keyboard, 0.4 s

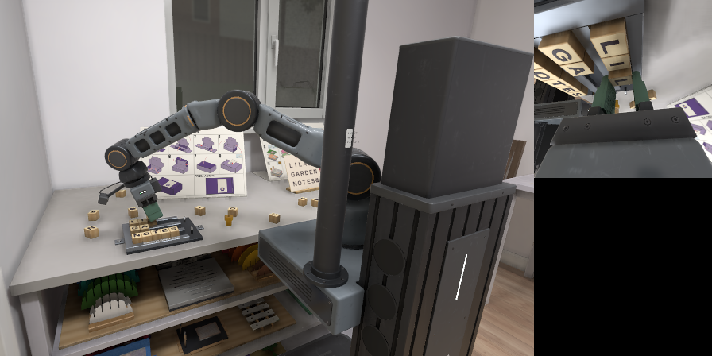R -318 329 799, 31 94 16, -48 1 88, 28. Base. Camera 1119, 1 26 97, 100 -3 0

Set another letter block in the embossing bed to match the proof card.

> a1 f8 x5
